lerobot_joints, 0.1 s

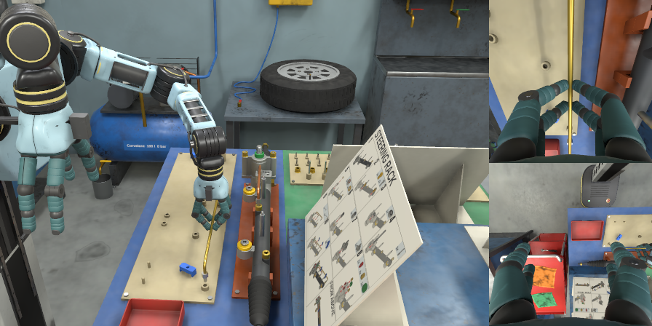R joints 30 120 -5 123 -52 97 116, 308 -362 411, 0 0 -100, 0 100 0, 112, tips 19 -66 131, 19 66 131, -19 66 131, -19 -66 131. L joints 66 24 -86 91 -112 84 67, 455 56 76, 0 0 -100, 100 1 0, 1, tips 19 8 130, 19 -9 130, -19 -9 130, -19 8 130. Torso joints 865. Base. Camera 594 -893 757, -5 88 -47, 100 6 0
{"right_j1.pos": 29.7, "right_j2.pos": 120.3, "right_j3.pos": -4.5, "right_j4.pos": 123.2, "right_j5.pos": -52.4, "right_j6.pos": 97.1, "right_j7.pos": 116.3, "right_grip.pos": 100, "right_thumb_x.pos": 18.6, "right_thumb_y.pos": -65.8, "right_thumb_z.pos": 131.2, "right_index_x.pos": 18.6, "right_index_y.pos": 65.7, "right_index_z.pos": 131.2, "right_middle_x.pos": -18.6, "right_middle_y.pos": 65.7, "right_middle_z.pos": 131.2, "right_ring_x.pos": -18.6, "right_ring_y.pos": -65.7, "right_ring_z.pos": 131.2, "left_j1.pos": 66.0, "left_j2.pos": 24.4, "left_j3.pos": -86.5, "left_j4.pos": 90.8, "left_j5.pos": -112.3, "left_j6.pos": 83.9, "left_j7.pos": 67.2, "left_grip.pos": 1, "left_thumb_x.pos": 18.5, "left_thumb_y.pos": 8.3, "left_thumb_z.pos": 129.8, "left_index_x.pos": 18.6, "left_index_y.pos": -9.1, "left_index_z.pos": 130.0, "left_middle_x.pos": -18.6, "left_middle_y.pos": -9.0, "left_middle_z.pos": 129.8, "left_ring_x.pos": -18.6, "left_ring_y.pos": 8.4, "left_ring_z.pos": 129.7, "t1.pos": 864.7, "forward.pos": 0.0, "left.pos": 0.0, "turn_left.pos": 0.0}

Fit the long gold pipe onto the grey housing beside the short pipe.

{"right_j1.pos": 29.7, "right_j2.pos": 120.3, "right_j3.pos": -4.6, "right_j4.pos": 123.2, "right_j5.pos": -52.4, "right_j6.pos": 97.1, "right_j7.pos": 116.3, "right_grip.pos": 100, "right_thumb_x.pos": 18.6, "right_thumb_y.pos": -65.8, "right_thumb_z.pos": 131.2, "right_index_x.pos": 18.6, "right_index_y.pos": 65.7, "right_index_z.pos": 131.2, "right_middle_x.pos": -18.6, "right_middle_y.pos": 65.7, "right_middle_z.pos": 131.2, "right_ring_x.pos": -18.6, "right_ring_y.pos": -65.7, "right_ring_z.pos": 131.2, "left_j1.pos": 69.6, "left_j2.pos": 24.7, "left_j3.pos": -83.9, "left_j4.pos": 91.1, "left_j5.pos": -108.9, "left_j6.pos": 87.8, "left_j7.pos": 66.1, "left_grip.pos": 0, "left_thumb_x.pos": 18.5, "left_thumb_y.pos": -3.7, "left_thumb_z.pos": 124.0, "left_index_x.pos": 18.6, "left_index_y.pos": 10.9, "left_index_z.pos": 119.5, "left_middle_x.pos": -18.6, "left_middle_y.pos": 9.9, "left_middle_z.pos": 120.1, "left_ring_x.pos": -18.6, "left_ring_y.pos": -10.3, "left_ring_z.pos": 120.0, "t1.pos": 864.8, "forward.pos": 0.0, "left.pos": 0.0, "turn_left.pos": 0.0}
